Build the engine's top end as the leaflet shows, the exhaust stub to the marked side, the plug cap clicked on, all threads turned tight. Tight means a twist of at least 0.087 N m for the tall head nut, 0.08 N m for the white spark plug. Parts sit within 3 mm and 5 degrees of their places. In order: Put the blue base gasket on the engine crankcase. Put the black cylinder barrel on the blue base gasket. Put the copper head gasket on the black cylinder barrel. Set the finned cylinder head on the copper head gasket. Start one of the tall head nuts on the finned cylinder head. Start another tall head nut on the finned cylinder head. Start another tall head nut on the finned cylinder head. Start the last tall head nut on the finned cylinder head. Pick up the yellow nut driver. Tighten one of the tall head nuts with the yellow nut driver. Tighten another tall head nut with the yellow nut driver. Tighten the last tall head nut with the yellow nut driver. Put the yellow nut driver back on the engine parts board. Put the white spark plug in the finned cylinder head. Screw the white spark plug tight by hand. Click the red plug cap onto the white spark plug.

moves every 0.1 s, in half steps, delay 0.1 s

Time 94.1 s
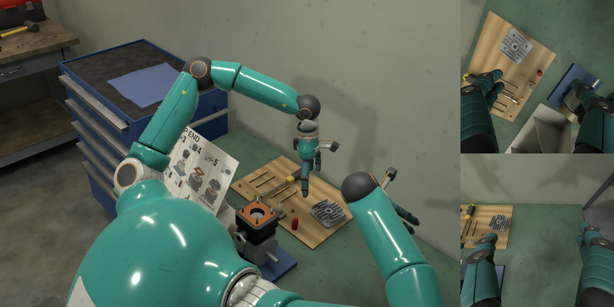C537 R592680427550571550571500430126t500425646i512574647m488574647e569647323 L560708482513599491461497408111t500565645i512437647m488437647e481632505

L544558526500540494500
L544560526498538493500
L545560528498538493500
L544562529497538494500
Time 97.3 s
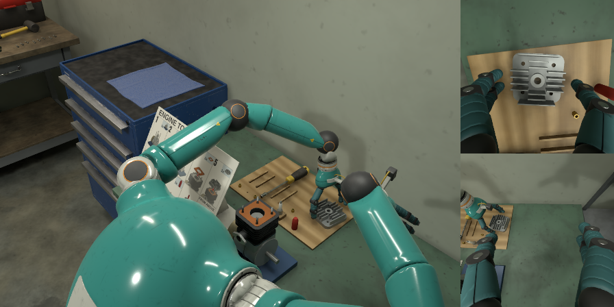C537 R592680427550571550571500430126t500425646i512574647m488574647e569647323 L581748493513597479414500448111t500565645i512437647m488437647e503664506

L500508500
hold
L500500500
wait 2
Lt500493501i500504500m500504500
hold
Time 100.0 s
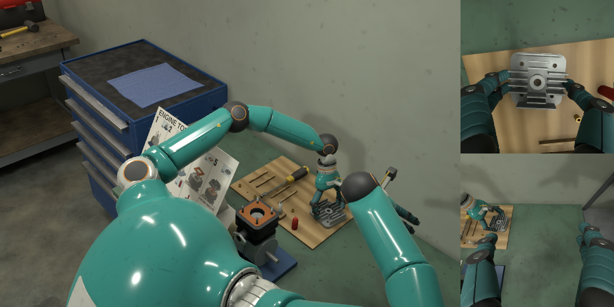C537 R592680427550571550571500430126t500425646i512574647m488574647e569647323 L581750493513597479414500448084t500551645i512450646m488450647e503666506

L500460500499500499500
L497434497499498499500
L479416484500486500500
L463412472500472500500e457408496
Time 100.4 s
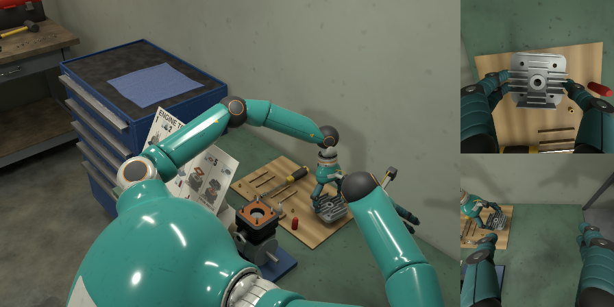C537 R592680427550571550571500430126t500425646i512574647m488574647e569647323 L581741493513597479415500447084t500551645i512450647m488450647e502662506

L454418467499464499500
L452430464499462499500
L452438464499462499500e446438503
L453440465500462500500e445452507
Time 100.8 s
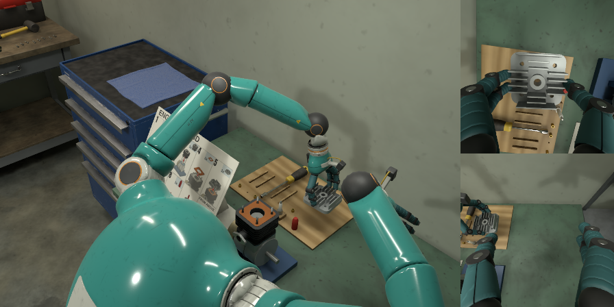C537 R592680427550571550571500430126t500425646i512574647m488574647e569647323 L571724486519597483432501427084t500551645i512450647m488451647e491642505

L452438467500462500500e448458507
L452436464497462500500e449460502
L452436464497462500500e452464500
L453440465499462501500e456470501
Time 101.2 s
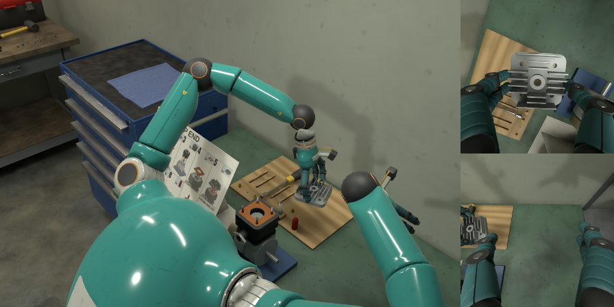C537 R592680427550571550571500430126t500425646i512574647m488574647e569647323 L561711479523597489455500411084t500551645i512450647m488451647e479633506

L454438464500462500500e459474501
L452438464500462500500e460478499
L452442464500462500500e463482499
L450446463499462499500e469484499
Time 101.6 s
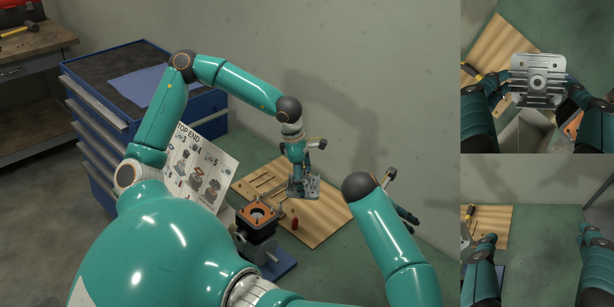C537 R592680427550571550571500430126t500425646i512574647m488574647e569647323 L551698472525597496482501402084t500551645i512450647m488451647e470627506

L449456461497462500500e474486498
L446464459499462501500e480490498
L443476456500462500500e487492496
L441486455500460500500e490494496
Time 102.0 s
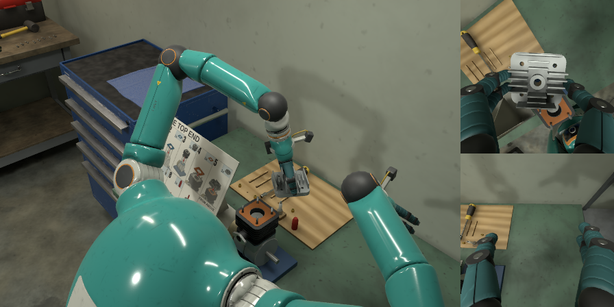C537 R592680427550571550571500430126t500425646i512574647m488574647e569647323 L539690463525597504510501400084t500551645i512450647m488451647e464624506

L437496454499460501500e496494496
L435504452499462501500e503496494
L435508449499462499500e508494491
L435510449499462499500e515496487
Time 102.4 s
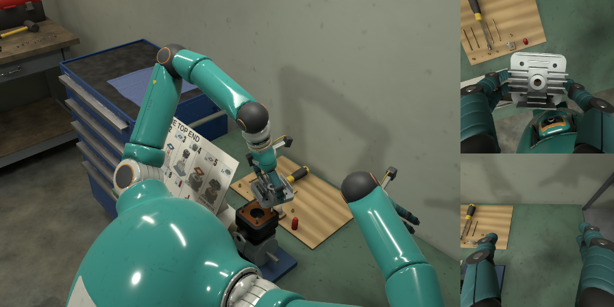C537 R592680427550571550571500430126t500425646i512574647m488574647e569647323 L525689454524597511538501407084t500551645i512450647m488451647e463622505

L435508452499464501500e519496485
L440508456499466501500e523498483
L456506465499474501500e519496485
L473504479499484501500e514498488
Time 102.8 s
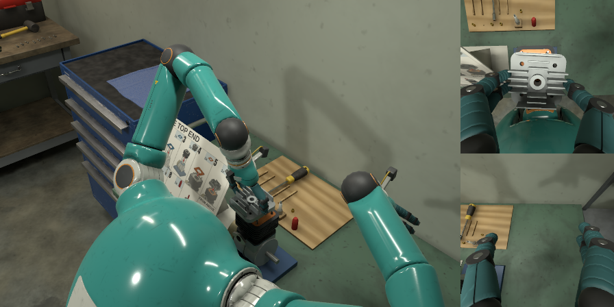C537 R592680427550571550571500430126t500425646i512574647m488574647e569647323 L512691444520596517560501420084t500551645i512450647m488451647e467621502

L487500491500492500500e505500494
Le501500499
hold
hold
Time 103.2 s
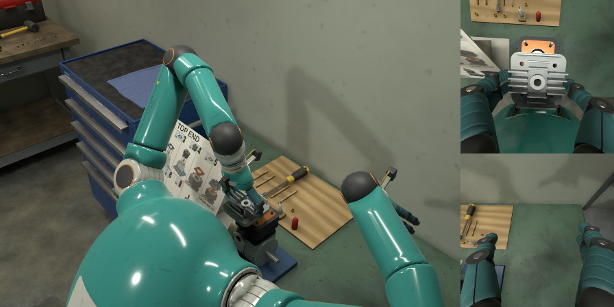C537 R592680427550571550571500430126t500425646i512574647m488574647e569647323 L509692443520596518564501424084t500551645i512450647m488451647e468621500

L506500503499500501500
L509500508e513516512
L516502515e521528522
L524502521e524534527
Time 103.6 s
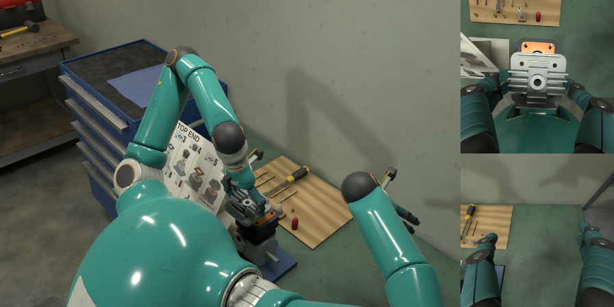C537 R592680427550571550571500430126t500425646i512574647m488574647e569647323 L511692444519597517564501423084t500551645i512450647m488451647e470622501

L527504527e525538528
L527504527e525540528
L521508522e521534522
L515510513e516526515
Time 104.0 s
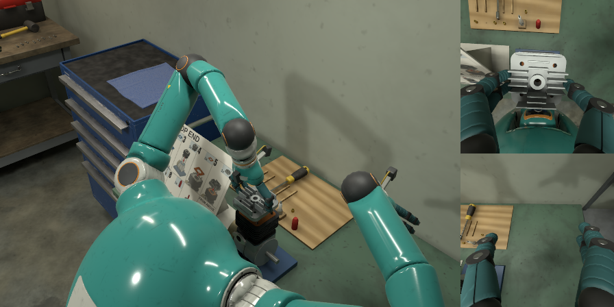C537 R592680427550571550571500430126t500425646i512574647m488574647e569647323 L516693449519597517564501423084t500551645i512450647m488451647e475630507

L507510507e510514507
L501508501e507508501
Le501500499
hold
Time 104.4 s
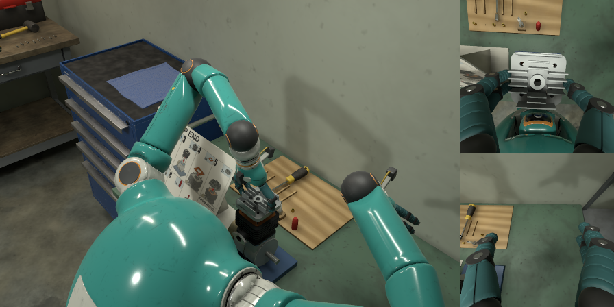C537 R592680427550571550571500430126t500425646i512574647m488574647e569647323 L518696450519597517564501423084t500551645i512450647m488451647e477634510

hold
hold
L500500500501502501500
L500502500
L500506500
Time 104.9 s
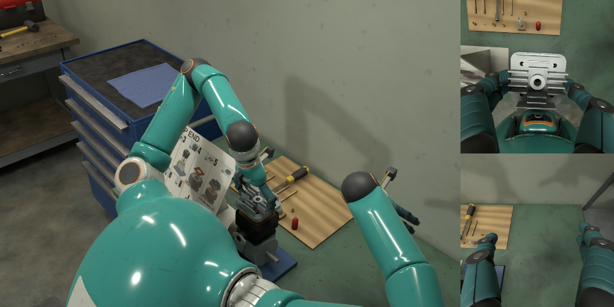C537 R592680427550571550571500430126t500425646i512574647m488574647e569647323 L518696450519597517564501423084t500551645i512450647m488451647e478634509

L500508500
L500510500
L500508500
L500506500
